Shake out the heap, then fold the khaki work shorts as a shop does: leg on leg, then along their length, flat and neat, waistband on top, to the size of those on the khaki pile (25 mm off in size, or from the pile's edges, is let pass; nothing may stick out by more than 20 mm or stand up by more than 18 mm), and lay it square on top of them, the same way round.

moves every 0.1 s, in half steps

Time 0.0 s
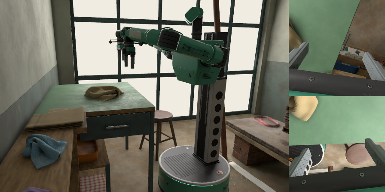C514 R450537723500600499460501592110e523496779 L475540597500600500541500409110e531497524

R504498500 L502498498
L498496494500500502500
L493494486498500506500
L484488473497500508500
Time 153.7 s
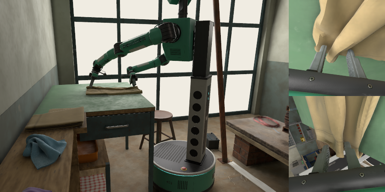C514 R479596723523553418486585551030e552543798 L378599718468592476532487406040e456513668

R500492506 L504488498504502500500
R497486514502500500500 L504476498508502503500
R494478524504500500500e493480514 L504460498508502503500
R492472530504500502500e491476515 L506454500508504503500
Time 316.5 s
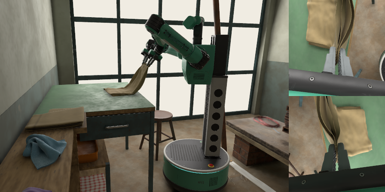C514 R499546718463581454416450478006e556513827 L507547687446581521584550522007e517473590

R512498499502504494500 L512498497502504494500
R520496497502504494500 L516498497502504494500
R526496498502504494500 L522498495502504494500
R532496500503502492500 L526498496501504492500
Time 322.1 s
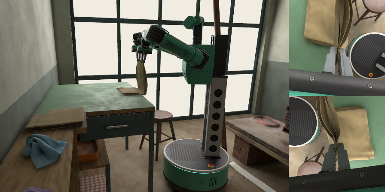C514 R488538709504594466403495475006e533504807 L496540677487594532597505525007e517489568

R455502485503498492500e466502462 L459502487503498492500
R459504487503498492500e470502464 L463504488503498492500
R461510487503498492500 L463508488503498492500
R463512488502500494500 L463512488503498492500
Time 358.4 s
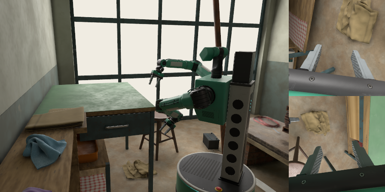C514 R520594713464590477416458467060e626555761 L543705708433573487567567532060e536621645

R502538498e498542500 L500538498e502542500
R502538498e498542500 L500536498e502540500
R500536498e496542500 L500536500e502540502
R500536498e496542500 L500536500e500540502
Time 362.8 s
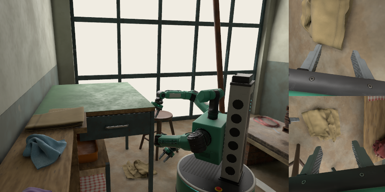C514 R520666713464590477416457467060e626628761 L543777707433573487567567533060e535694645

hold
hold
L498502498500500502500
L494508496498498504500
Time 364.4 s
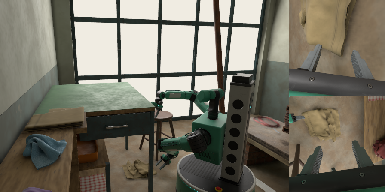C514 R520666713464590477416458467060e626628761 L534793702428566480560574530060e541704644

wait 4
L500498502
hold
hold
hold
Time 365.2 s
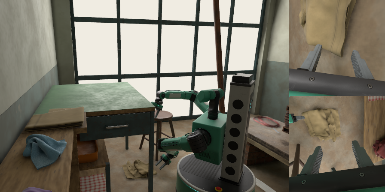C514 R520666713464590477416458467060e626628761 L534793703428566480560574530060e541704644

L500498498492510493488e491506491
L500496498483522487500e479508483
L496494496481526483500
L496492496481526483500
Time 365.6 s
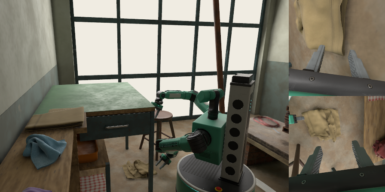C514 R520666713464590477416458467060e626629761 L534792702432571483570570512048e537704642

L494490494481526485500
L495488492481526485500
L493488489481526485500
L493488489481526483500
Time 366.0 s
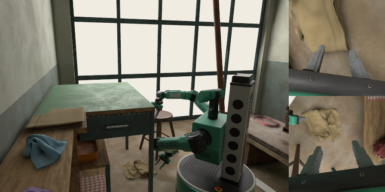C514 R520666713464590477416458467060e626629761 L533790700437576485577562488048e531700640

L493488489481526483500
L493490489481526485500
L495494490481526485500
L495496490481524485497
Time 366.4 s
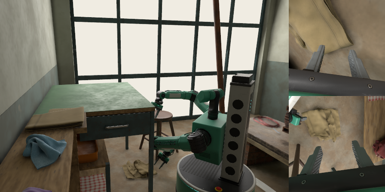C514 R520666713464590477416458467060e626629761 L531789698443581485580549465047e526696637

L495498492483524487500
L494500494485524491500
L495504492484524493500
L495504492484524493500
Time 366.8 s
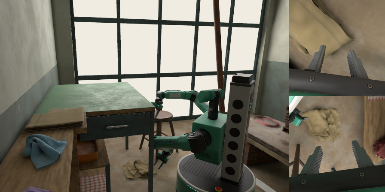C514 R520666713464590477416458467060e626629761 L530790697446583485575538446045e523694636

L495506492486522493500
L494508494486522493500
L494508494487524491500
L494508494487524491500
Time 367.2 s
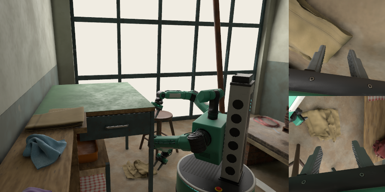C514 R520666713464590477416458467060e626629761 L529791695449585485566528430045e522693635

L495508492486524493500
L496510494484524493500
L496508494484524493500
L498506496486522493500
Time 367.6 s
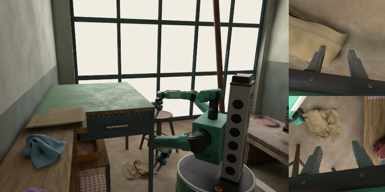C514 R520666713464590477416458467060e626629761 L528794694450585485553516417045e522692635

L498502496486522493500
L500502498486522493500
L500500498492514495500
hold
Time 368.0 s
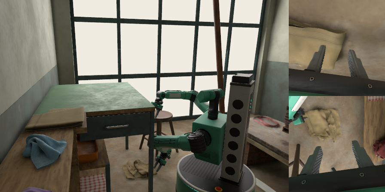C514 R520666713464590477416458467060e626629761 L528794693452586484543507410045e522692635

L500498500
L500498500500500500500
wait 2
L500504496
L499512492
L499518488
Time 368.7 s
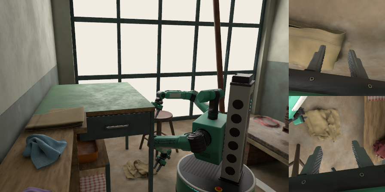C514 R520666713464590477416458467060e626629761 L528796693452586484543507410045e522692635

L499522488
L498522494e505524490
L498520498e507532488
L500518498e507530488
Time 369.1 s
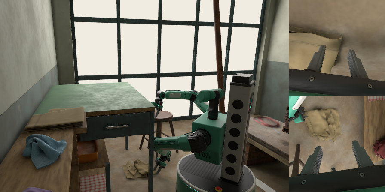C514 R520666713464590477416458467060e626629761 L528800691452586484543507410045e522697633

L500518500e507526490
L500514500
L500510500502500500494
L500504502
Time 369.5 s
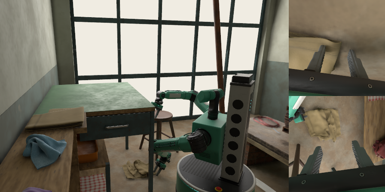C514 R520666713464590477416458467060e626629761 L527804691452586484543508410042e523701632

L498500502500500500490
L498498504
L498500504500500500493
hold
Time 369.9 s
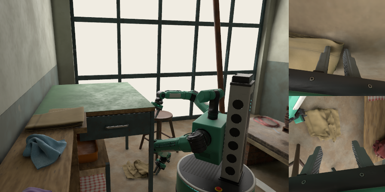C514 R520666713464590477416458467060e626629761 L527804692452586484543508410026e524701633

L500500502500500500494
L498498504
L498500504500500500492
hold
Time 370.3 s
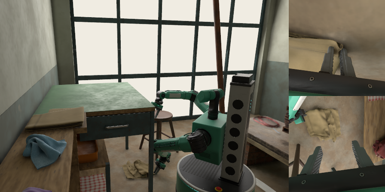C514 R520666713464590477416458467060e626629761 L527804693452586484543508410013e524701633

L498500502500500500495
hold
L498500504
L498500504
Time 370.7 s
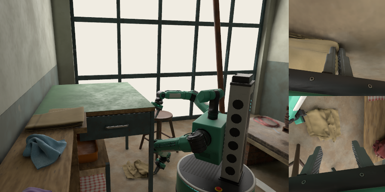C514 R520666713464590477416458467060e626629761 L527804693452586484543508410007e525701633

L498500504
hold
hold
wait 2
L504498502502502500500
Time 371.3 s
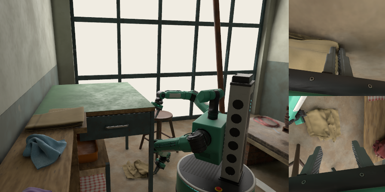C514 R520666713464590477416458467060e626629761 L526804694452586484543508410007e525701633

L508496503506504500500
L516492503506506502500
L522490503506506502500
L528490504506506502495
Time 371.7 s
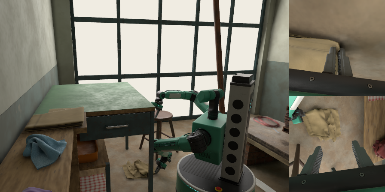C514 R520666713464590477416458467060e626629761 L529803694450586489540511409006e524700634

L528488504506504502500
L528488506506504502500
L526488504506506502500
L520492503506506502500
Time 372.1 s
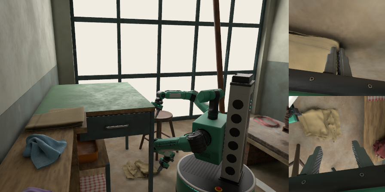C514 R520666713464590477416458467060e626629761 L535801695448585494536516408004e525699634

L514494503504506502500
L508496503
hold
hold
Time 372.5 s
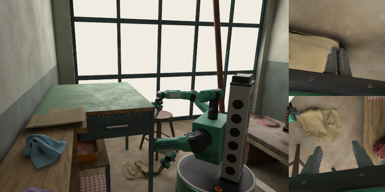C514 R520666713464590477416458467060e626629761 L537800696447585497533517407004e525699635

L500498500502500500500
hold
hold
B499500500
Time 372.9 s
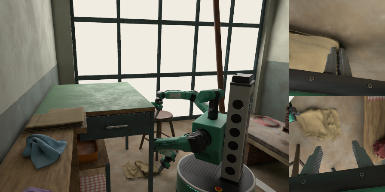C514 R520666713464590477416458467060e626629761 L537800696447585498533518407004e525699635

B493503497
B480509493
B466516488
B456521484
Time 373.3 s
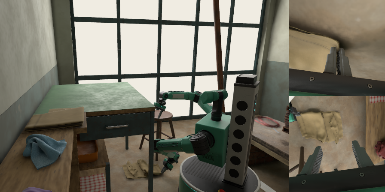C514 R529666706463590478415458469060e633629754 L545800689447585499531518407004e530698630

B449523481
B447524481
B449523482
B456521484
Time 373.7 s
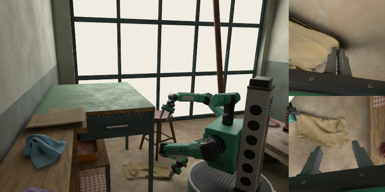C514 R546666691462590480413457474060e653629733 L562800673447585502526518405004e543698615

B466516487
B478510492
hold
hold
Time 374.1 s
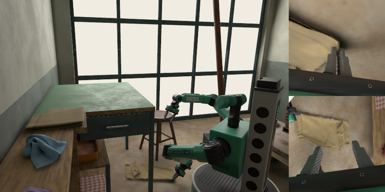C514 R552666686461590481413457476060e662629723 L567800667447585503524518405004e549699608

hold
hold
hold
hold
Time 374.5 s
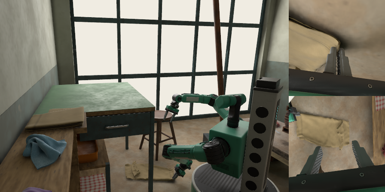C514 R552666686461590480413458476060e662629723 L567800668447585503524518405004e549699608

R502504502498510498490 L500498500502506500500
R502510504494520498500 L500498500502510500500
R503518510494524498500 L500498500502512500500
R507528514494524496500 L502498500504512500500
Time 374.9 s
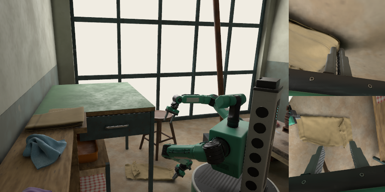C514 R553669688461590483410459490050e663629724 L567800668448585508517519403004e548698608

R511538519494522496500 L500498500504512500500
R511546523494522496500e512514507 L500500500504512502500
R512554527494524496500e517518509 L500500500504512502500
R512556529492524495500e515520509 L500498498504512500500
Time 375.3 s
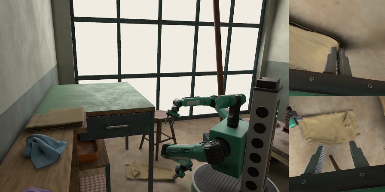C514 R555680693461591485408462507050e666632725 L567800668448584515509522403004e546697607

R514562529492524495500 L500498498502514500500
R514566529494524496500 L500498498502514500500
R516568529494522498500 L500498500504512500500
R514568529494522498500 L500498498504512500500
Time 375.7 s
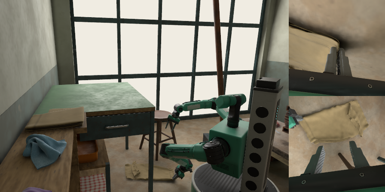C514 R558694700461591487410465525050e670638728 L567800667449583521499524403004e544695606

R514566529494524496500e510524507 L502500498502512500500
R514564525494524496500e506520504 L502498500502512500500
R515560523494524496500e506520504 L500498500504514502500
R515558521494522496500 L500498500504512502500
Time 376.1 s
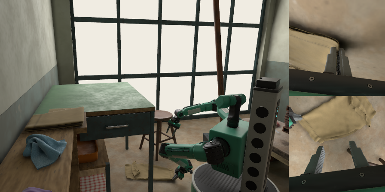C514 R561708706462592489415469542050e672643729 L567801667451582528490526404004e543694605

R513554517492522495500 L500498500502508500500
R511552513490520497500 L502498500
R511552511490520497500
R511550513490520495500e500520502
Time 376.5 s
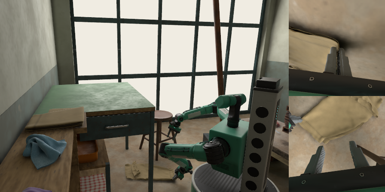C514 R563720709462592488422475557050e673649730 L567801667451582529488526404004e542694605

R511550513490520495500 L500498500
R511552513490520497500
R511552513490520497500
R511550513490518497500
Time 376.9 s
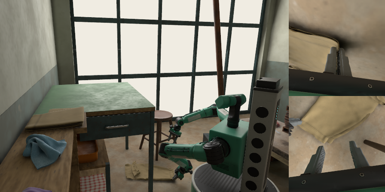C514 R565731712463592487430482569050e674653730 L567801667451583529488526404004e542694605

R511550511490518495500e500526502
R511552509490520495500e498524500
R510550507490520497500e496522500
R510552507488520497500e498524500
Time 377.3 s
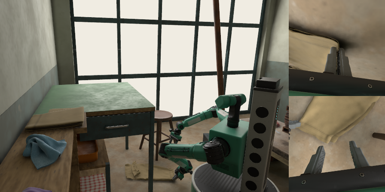C514 R567743714464592485441490580050e674659731 L567801667451583529488526404004e542694605

R508546507490520497500
R510550507490520495500
R510548505490520495500
R508546503490520497500
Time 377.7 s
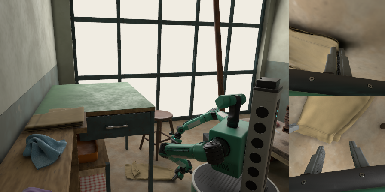C514 R569754715464592483453498588050e674664730 L567801667451583529488526404004e542694605

R506548500490520499500
R506552500492520501500
R506554500494520502500e492524497
R506554500494518502500
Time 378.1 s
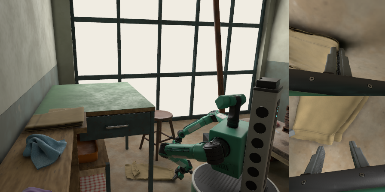C514 R570766715461590483467504594050e673670730 L567801667451583529488526404004e542694605

R504554498494518502500
R504554498492520501500
R504552498492520501500
R504548498494520504500
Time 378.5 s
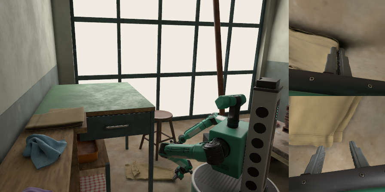C514 R571777715457589483480509598050e672676729 L567801667451583529488526404004e542694605

R504542498494520504500
R504534498494520502500e494520494
R502522498492520501500e492510495
R500512500494518502500
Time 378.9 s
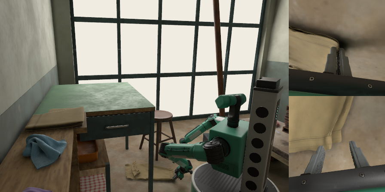C514 R571784715453587485495514599050e671680728 L567801667451582529488526404004e542694605

R502508498496512502500
hold
hold
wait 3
R500496502
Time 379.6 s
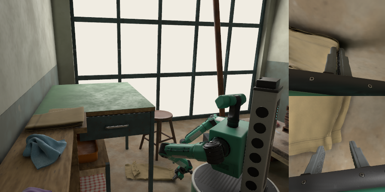C514 R571785715452587486498515599050e672680728 L567801667451582529488526404004e542694605

hold
hold
hold
R500494500 L500502500
R500492500 L500506500
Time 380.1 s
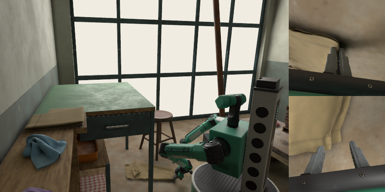C514 R571785715453587486498515599050e672680728 L567801667451582529488526404004e542694605

R500486500 L500508500
R500480500 L500506500502500500536
R502474500 L502502498
R502470500 L502500496
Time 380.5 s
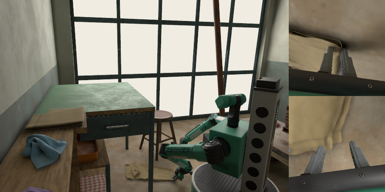C514 R571781716452587486498515599050e673678729 L567802667451582529488527404027e543695605

R500466500500500498500 L500498496
R500466502 L500496496500500500504
R500466500 L502492498496500498500
R502466500 L502488500492500497500
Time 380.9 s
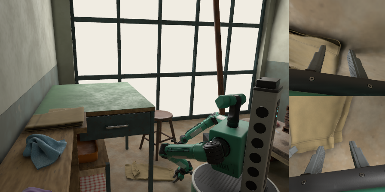C514 R572774716453587486498515599050e675675729 L568802667452583528488526404044e543695605

R502466502e506480504 L502482506490498497500
R500470500 L501476510490498497500
R500472500 L501470512490500497500
R500476500 L501468512490500497500
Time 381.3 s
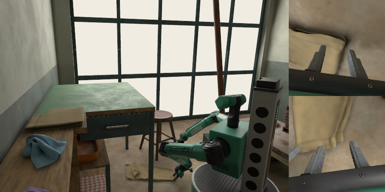C514 R572768716453587486498515599050e677671730 L568797668453586522489519402044e542691607

R500484500 L501468512490500497500
R500490500500502500500 L501468514490500497500
L501470514490500497500
L501474510490500497500
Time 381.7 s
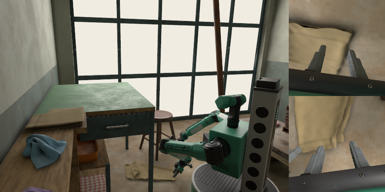C514 R572766716453587486499515599050e677670730 L568791671455588515490512401044e543687609

L502482506490500495500
L502486504492500495500
hold
hold
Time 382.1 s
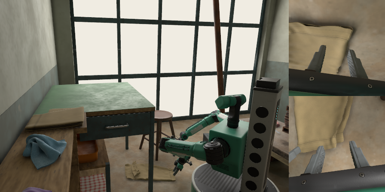C514 R572766716453587486499515599050e677670730 L568788672457590510490507401044e543685609

hold
B504498500
B515494500
R500498500 B530488500
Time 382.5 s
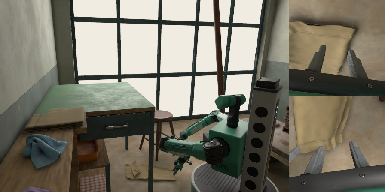C514 R571766718453587486499515599050e676670733 L567788675457590511490507401044e542685612

B542484500
B547481500
B545482500
B537485500
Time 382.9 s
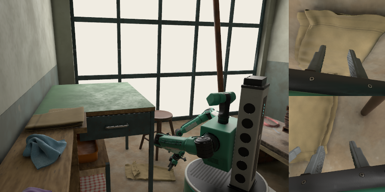C514 R561766736453587486499516599050e667670750 L558789692457590510490507401044e532685629

B524491500
hold
hold
hold
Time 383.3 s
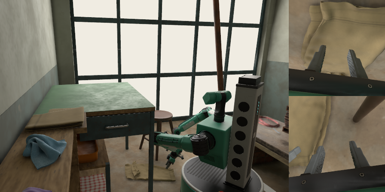C514 R558766742453587486499515599050e664670756 L555788698457590511490507401044e529685635

hold
hold
hold
L506498502500500500496
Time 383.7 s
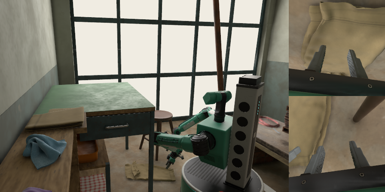C514 R558766742453587486499515599050e664670756 L555789698457590511490507401044e529685635

L514500507
L523502514e518522507
L531504518e520538501
L537504520e528538508
